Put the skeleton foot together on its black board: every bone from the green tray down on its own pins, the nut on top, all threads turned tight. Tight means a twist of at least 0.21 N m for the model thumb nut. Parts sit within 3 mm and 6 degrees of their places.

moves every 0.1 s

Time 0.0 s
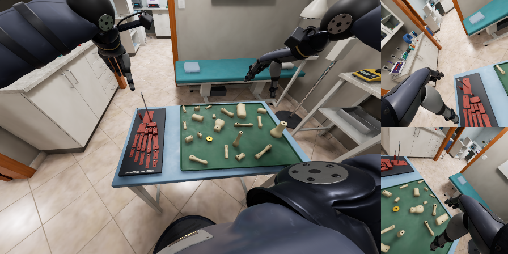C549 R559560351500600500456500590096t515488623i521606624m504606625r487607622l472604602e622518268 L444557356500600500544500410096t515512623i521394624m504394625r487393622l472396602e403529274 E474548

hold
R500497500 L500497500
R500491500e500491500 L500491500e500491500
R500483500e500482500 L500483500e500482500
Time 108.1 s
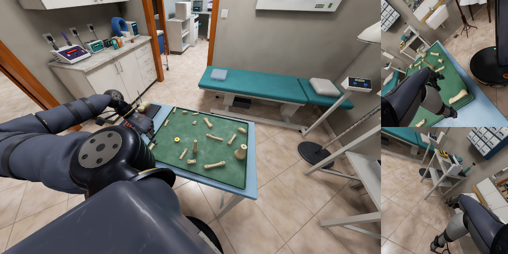C548 R642577187500600500587500550096t515488623i521606624m504606625r487607622l472604602e565518118 L446623341500600500406500535063t515507624i517400626m506457580r490460566l479461559e386561286 E551548

Li498494498m500500495
Lm500501497
Lt501495501i500506501
L500503500t501489501i500511502
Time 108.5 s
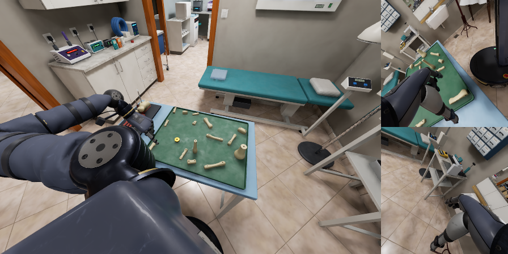C548 R642577187500600500587500550096t515488623i521606624m504606625r487607622l472604602e565518118 L446623341500600500406500535070t515511623i515396624m506457575r490460566l479461559e386561286 E551548

L500507500t500487501i500512501
L500510500t500487500i500513500
L500511500500500501500t500488500i500512500
L500513500t500488500i500512500
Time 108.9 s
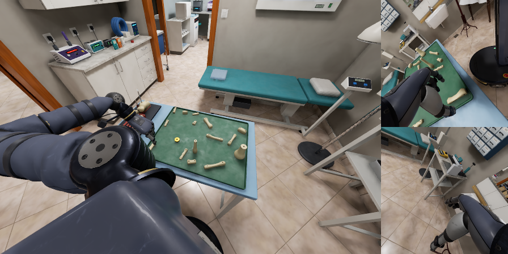C548 R642577187500600500587500550096t515488623i521606624m504606625r487607622l472604602e565518118 L446627341500600500406500535045t515495624i515413625m506457575r490460566l479461559e386562287 E551548

L500516500t500487500i500512500
L500518500t500489500i500512500
L500517500t500490500i500512500
L500510500t500491500i500512500
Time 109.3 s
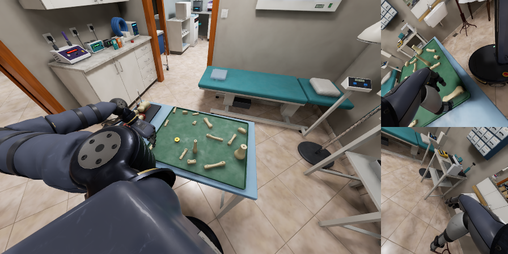C548 R642577187500600500587500550096t515488623i521606624m504606625r487607622l472604602e565518118 L446634341499600500406500535024t515481624i515427626m506457574r490460566l479461559e386563289 E551548

Lt500491500i500505500
Lt500498500i500503500
Lt500497499i500506499m500500499r500499500l500500499
Lt500497500i500503500m500499500l500499500
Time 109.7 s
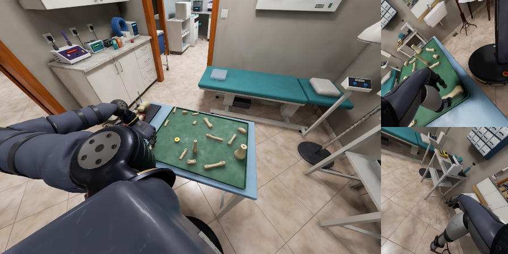C548 R642577187500600500587500550096t515488623i521606624m504606625r487607622l472604602e565518119 L446635341499600500406500535014t515474624i516434625m506457574r490460566l479461559e386563289 E551548

Lt500496499i500504499m500500499
Lt500501500i500499500
L500503500501500501500t500499500i500501500m500500501l500501500
L501509500501500502500t500495499i500505499m500500499r500500499l500500499
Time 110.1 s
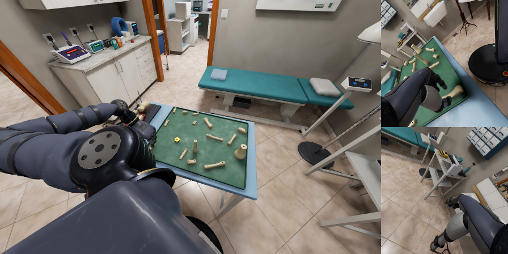C548 R642577187500600500587500550096t515488623i521606624m504606625r487607622l472604602e565518118 L446636341499600501406499535011t515472624i516437625m506457574r490459566l479460559e386563289 E551548

L501513499501500502500t500493499i500506499m500500497r500500497l501500497
L500512500t499500500i499498500m500500501r500500501l501500500
L500511500m500500502l500500501
L500510501t500503501e501505502
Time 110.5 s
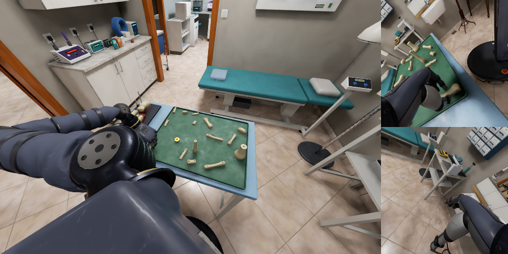C548 R642577187500600500587500550096t515488623i521606624m504606625r487607622l472604602e565518118 L446641341497600501406497535007t515469624i515438625m506457574r490460566l479461559e387564290 E551548

L500507500l500500501e501505501
Le500502499
hold
hold
Lt500499500
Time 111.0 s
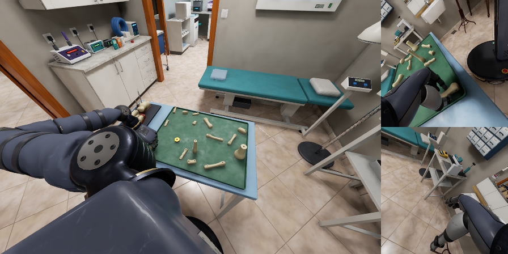C548 R642577187500600500587500550096t515488623i521606624m504606625r487607622l472604602e565518118 L446643341497600501406497535009t515470624i515437625m506456575r490459566l479461560e387565290 E551548

Lt500495500i500504500
hold
Lt500495500
Lt500499500i500501500
Lt501496499i501504499m500500499r500500499l500500499
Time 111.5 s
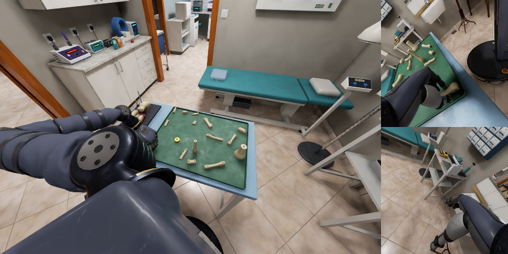C548 R642578187500600500587500550096t515488623i521606624m504606625r487607622l472604602e565518118 L446643341497600501406497535004t515467625i515439625m506457575r490459566l479461560e387565290 E551548

Lt501492497i502509497m500500497r500500497l500500497
Lt501491497i502510497l501500497
Lt500490497i501510497m500500497r500500497
Lm500500497r500500497l501499498
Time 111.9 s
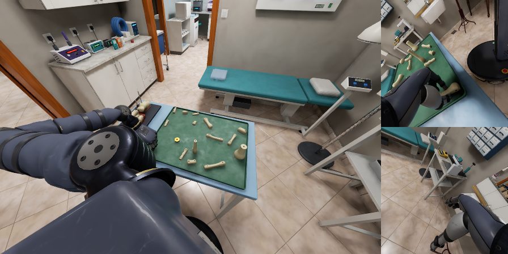C548 R642577187500600500587500550096t515488623i521606624m504606625r487607622l472604602e565518118 L446643341497600501406497535002t515466624i516440625m506456572r490460564l479461557e387565290 E551548

Lm500500497l500500498
Lt501491497m500500497r500500497l501501499
hold
Ll501501501
hold
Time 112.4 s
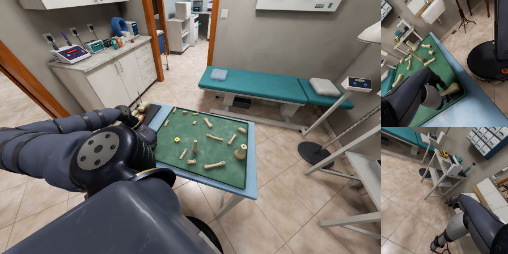C548 R642577187500600500587500550096t515488623i521606624m504606625r487607622l472604602e565518118 L446643341497600501406497535002t515466624i516441625m506456568r491460560l480462556e387565290 E551548

hold
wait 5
L500494500
L501489500
L502488501500498501500
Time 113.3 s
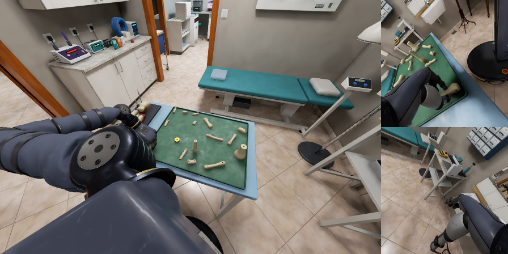C548 R642577187500600500587500550096t515488623i521606624m504606625r487607622l472604602e565518118 L446640341497600501406497535002t515466624i516441625m506456568r491460560l480462556e387564290 E551548

L505489503500495501500
L511492506500490501500
L516496509500485501500
L522497512500480501500e501501505
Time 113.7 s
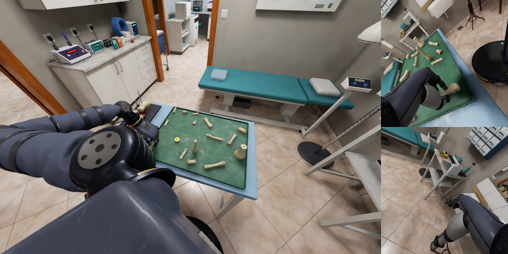C548 R642578187500600500587500550096t515488623i521606624m504606625r487607622l472604602e565518119 L449637342495600501403495525002t515466624i516441625m506456568r491460560l480462556e387563291 E551548

L526496513499476501500
L527495514499475501500
L525497513500476501500
L518505509500482501500
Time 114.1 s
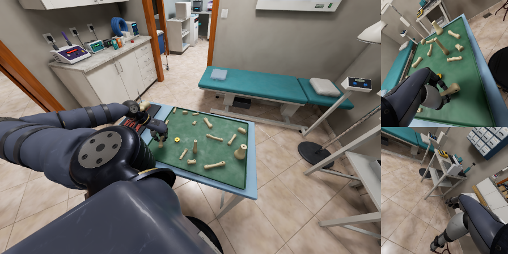C548 R642578187500600500587500550096t515488623i521606624m504606625r487607622l472604602e565518118 L461636349493600497401493487002t515466624i516441625m506456568r491460560l480462556e388561296 E551548

L511511505500490501500
L504509503500495500500
hold
L500500500500500500500
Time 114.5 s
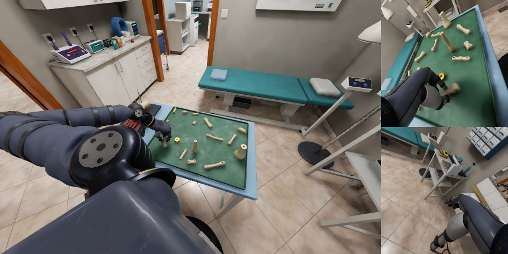C548 R642577187500600500587500550096t515488623i521606624m504606625r487607622l472604602e565518118 L464639350493600497403493477002t515466624i516441625m506456568r491460560l480462556e388560299 E551548

hold
hold
L499505499501500499500e499504496
L499509499502500499500e499505496
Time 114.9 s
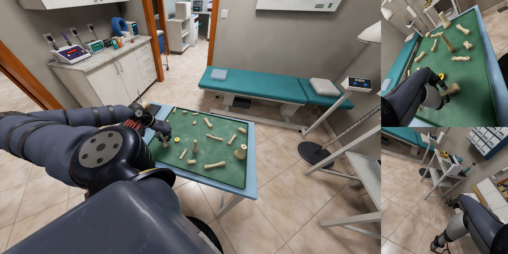C548 R642578187500600500587500550096t515488623i521606624m504606625r487607622l472604602e565518118 L464639350493600497403492477002t515466624i516441625m506456568r491460560l480462556e388561299 E551548

L499509500e500504499
L500506500
L500504500
hold
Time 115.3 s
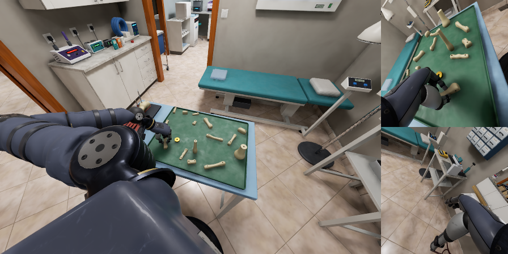C548 R642578187500600500587500550096t515488623i521606624m504606625r487607622l472604602e565518118 L464642350494600498403494477002t515466624i516441625m506456568r491460560l480462556e389562299 E551548

hold
hold
L501499500t501495499i501505499
L501499501501500499500t500501500i500501500
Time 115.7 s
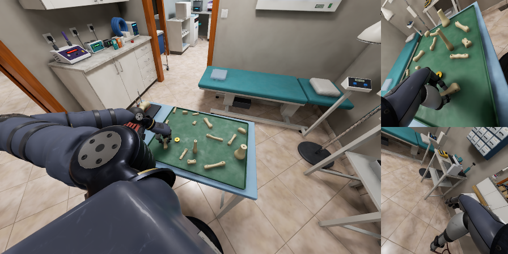C548 R642578187500600500587500550096t515488623i521606624m504606625r487607622l472604602e565518118 L464643350494600498403494477003t515466624i516440625m506456568r491460560l480462556e389562299 E551548

Lt500502500i500499500
L500500500500500500500t500503500i500497500
Lt500503500i499496500
L500499500t500503500i499496500
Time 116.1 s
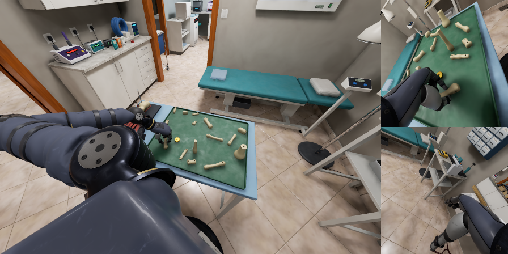C548 R642578187500600500587500550096t515488623i521606624m504606625r487607622l472604602e565518119 L464642350494600499403494477007t515469624i516438625m506456568r491460560l480462556e389562299 E551548

L500494500m500500502r500500502l500500501
L500489500t500502500i500498500m500501503l500500502
L500487499m500500505r500501503
L500486499i500499500m500501503r499500502
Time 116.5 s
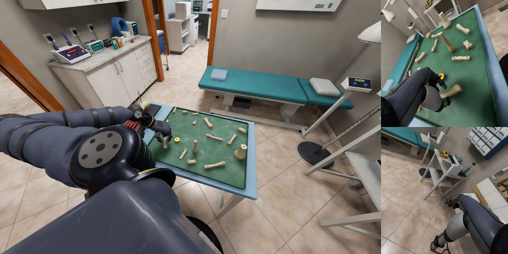C548 R642578187500600500587500550096t515488623i521606624m504606625r487607622l472604602e565518118 L464639350494600499403494477011t514471624i515435625m506457571r491460562l479462557e388561298 E551548

L500484500m500500502r499500502l500500501
L500483500m500500502r500500502l500500501e499500495
L500489500r500500502
Lr500500502l500499501
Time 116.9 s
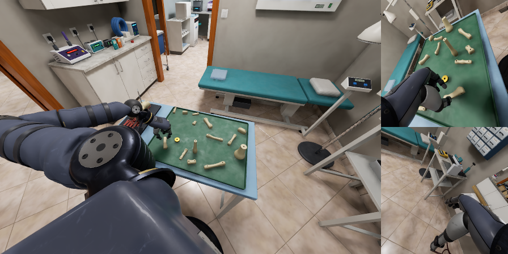C548 R642578187500600500587500550096t515488623i521606624m504606625r487607622l472604602e565518118 L464632350494600499403494477011t514472624i515434626m507457574r490460565l479462559e387561296 E551548

hold
hold
Lt505499501i500497500m500500501
Lt529486497i500482501m499499514r500500505l500500501
Lt547467485i504447491m497470546r498491535l500501513
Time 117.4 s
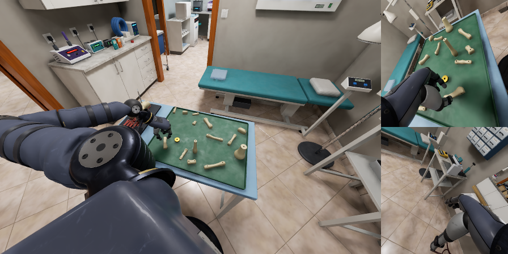C548 R642578187500600500587500550096t515488623i521606624m504606625r487607622l472604602e565518118 L464632350494600499403494477012t523470625i515429626m506457578r490460567l479461559e387561296 E551548

Lt546450468i507436479m495418544r494448554l492479540
Lt521443457i510445472m497398515r492404531l483436538
Lt496452461i508472479m501422486r493405497l478419512
Lt491473477i505488489r498443477l486438487
